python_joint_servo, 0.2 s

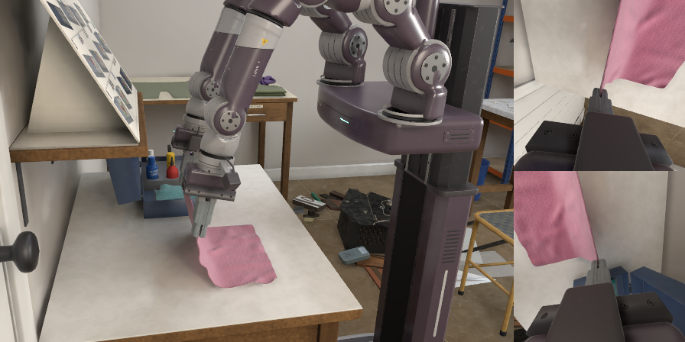R joints -21 43 26 84 1 12 -70, 509 -14 140, 24 10 -97, 97 -1 24, 2. L joints 7 39 29 88 -1 11 -96, 508 245 138, 22 3 -98, -98 0 -22, 2. Torso joints 797. Base. Camera 612 1099 574, -23 -91 -35, -97 23 3
right.servo_j([-0.369, 0.742, 0.459, 1.469, 0.018, 0.210, -1.217])
right.gripper.move(0.002)
left.servo_j([0.123, 0.676, 0.512, 1.541, -0.017, 0.189, -1.670])
left.gripper.move(0.002)
torso.move(0.797)
base.move(0.000, 0.000, 0.000)

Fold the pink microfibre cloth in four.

right.servo_j([-0.355, 0.811, 0.451, 1.404, 0.035, 0.190, -1.248])
right.gripper.move(0.000)
left.servo_j([0.120, 0.753, 0.498, 1.467, -0.026, 0.192, -1.658])
left.gripper.move(0.000)
